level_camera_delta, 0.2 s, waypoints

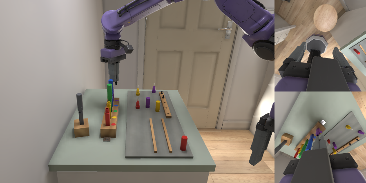R -85 289 792, 1 100 0, 57 -1 82, 4. L 256 256 260, 0 100 0, -58 0 82, 94. Camera 421, 1 40 92, 100 -3 0

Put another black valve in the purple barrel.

R483504499500494501496 L500499500500500500500
